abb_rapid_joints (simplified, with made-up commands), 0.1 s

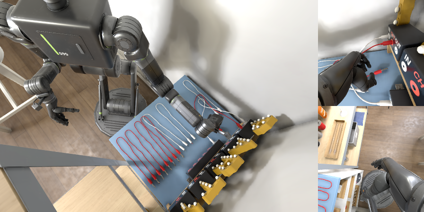R joints -15 8 -19 141 5 -101 90, 263 -88 122, 4 69 -72, 53 -62 -57, 96, tips 15 -12 123, 21 106 124, 4 106 125, -13 107 122, -28 104 102. L joints 6 25 44 76 -31 -89 115, 200 727 49, 15 39 -91, 91 -41 -3, 7, tips 17 -31 106, 18 -63 107, 7 -43 74, -10 -40 66, -21 -39 59. Torso joints 362. Base. Camera 449 380 940, -35 -1 -94, -11 99 3
T_ROB_R: MoveAbsJ [-14.7,8.2,-19.1,140.6,5.2,-100.7,89.8], v10, fine, tool0;
T_ROB_R: g_MoveTo 96.0;
T_ROB_R: Set_thumb [15.0,-12.1,123.1];
T_ROB_R: Set_index [21.1,105.7,124.2];
T_ROB_R: Set_middle [4.0,106.4,125.3];
T_ROB_R: Set_ring [-12.5,106.7,121.6];
T_ROB_R: Set_little [-28.1,104.4,102.2];
T_ROB_L: MoveAbsJ [6.2,24.6,44.3,76.3,-31.3,-89.5,114.6], v10, fine, tool0;
T_ROB_L: g_MoveTo 7.2;
T_ROB_L: Set_thumb [17.4,-30.7,106.1];
T_ROB_L: Set_index [18.0,-62.9,107.4];
T_ROB_L: Set_middle [6.7,-43.0,73.6];
T_ROB_L: Set_ring [-10.1,-39.9,65.9];
T_ROB_L: Set_little [-21.5,-39.1,59.5];
Set_torso [362.4];
Set_base [0.0,0.0,0.0];

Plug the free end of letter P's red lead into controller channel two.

T_ROB_R: MoveAbsJ [-14.8,8.3,-19.0,140.5,5.4,-100.4,89.8], v10, fine, tool0;
T_ROB_R: Set_thumb [14.9,-12.0,123.1];
T_ROB_R: Set_index [21.1,105.6,124.3];
T_ROB_R: Set_middle [3.9,106.3,125.3];
T_ROB_R: Set_ring [-12.6,106.7,121.6];
T_ROB_R: Set_little [-28.2,104.3,102.2];
T_ROB_L: MoveAbsJ [6.3,24.3,45.5,73.6,-30.7,-86.8,116.7], v150, fine, tool0;
T_ROB_L: Set_thumb [17.5,-31.0,105.6];
T_ROB_L: Set_index [17.5,-62.8,107.4];
T_ROB_L: Set_middle [6.6,-43.0,73.8];
T_ROB_L: Set_ring [-10.1,-40.0,66.0];
T_ROB_L: Set_little [-21.2,-39.1,59.6];
Set_torso [363.4];
Set_base [0.1,0.2,0.0];
